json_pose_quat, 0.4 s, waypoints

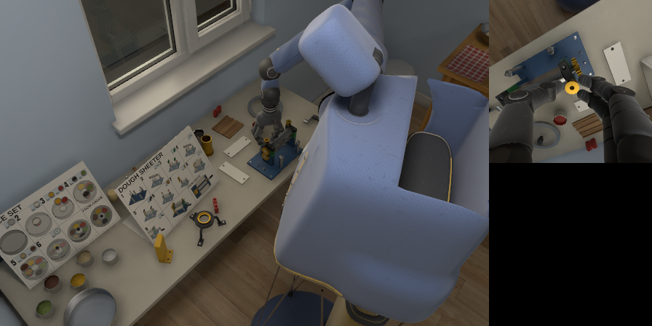R 403 -543 159, 1 0 -100, 78 62 1, 25, tips 0 -25 177, 15 23 178, -15 24 178. Base. Camera 46 692 1523, 23 -60 -77, -93 -35 0
{"arm": {"position": [0.403, -0.543, 0.159], "rotation": [0.002, 0.434, 0.901, 0.003], "gripper": 0.025, "thumb": [0.000, -0.025, 0.177], "index": [0.015, 0.023, 0.178], "middle": [-0.015, 0.024, 0.178]}, "base": [0.000, 0.000, 0.000]}

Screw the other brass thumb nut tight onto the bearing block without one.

{"arm": {"position": [0.404, -0.545, 0.158], "rotation": [0.004, 0.065, 0.998, 0.002], "gripper": 0.026, "index": [0.015, 0.024, 0.179]}}
